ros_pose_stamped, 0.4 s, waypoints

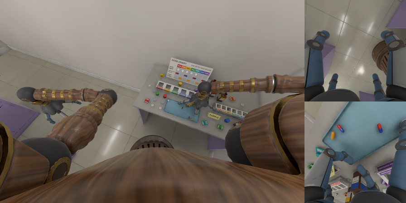R 408 -406 32, -8 -17 -98, 92 -39 -1, 21, tips 0 -20 163, 147 0 157, 0 20 162, -146 0 158. L 437 651 71, 0 0 -100, 69 -73 0, 195, tips 0 110 179, 110 0 179, 0 -110 179, -110 0 179. Camera 99 -6 840, 44 -3 -90, -8 -100 0
right_pose: {position: {x: 0.4085, y: -0.4059, z: 0.0317}, orientation: {x: 0.829, y: 0.551, z: -0.080, w: 0.050}}
right_gripper: {position: 0.0207}
right_thumb: {thumb_x: 0.0000, thumb_y: -0.0203, thumb_z: 0.1626}
right_index: {index_x: 0.1470, index_y: 0.0002, index_z: 0.1565}
right_middle: {middle_x: -0.0001, middle_y: 0.0200, middle_z: 0.1624}
right_ring: {ring_x: -0.1459, ring_y: 0.0001, ring_z: 0.1577}
left_pose: {position: {x: 0.4370, y: 0.6509, z: 0.0712}, orientation: {x: -0.929, y: -0.370, z: -0.001, w: 0.002}}
left_gripper: {position: 0.1954}
left_thumb: {thumb_x: 0.0000, thumb_y: 0.1097, thumb_z: 0.1789}
left_index: {index_x: 0.1098, index_y: 0.0000, index_z: 0.1788}
left_middle: {middle_x: 0.0000, middle_y: -0.1098, middle_z: 0.1788}
left_ring: {ring_x: -0.1098, ring_y: 0.0000, ring_z: 0.1788}

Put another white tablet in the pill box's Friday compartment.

right_pose: {position: {x: 0.3719, y: -0.3958, z: 0.0325}, orientation: {x: 0.828, y: 0.552, z: -0.083, w: 0.051}}
right_gripper: {position: 0.0213}
right_thumb: {thumb_x: 0.0000, thumb_y: -0.0204, thumb_z: 0.1626}
right_index: {index_x: 0.1457, index_y: -0.0001, index_z: 0.1577}
right_middle: {middle_x: -0.0001, middle_y: 0.0203, middle_z: 0.1626}
right_ring: {ring_x: -0.1460, ring_y: 0.0001, ring_z: 0.1580}
left_pose: {position: {x: 0.4367, y: 0.6511, z: 0.0714}, orientation: {x: -0.929, y: -0.370, z: -0.001, w: 0.002}}
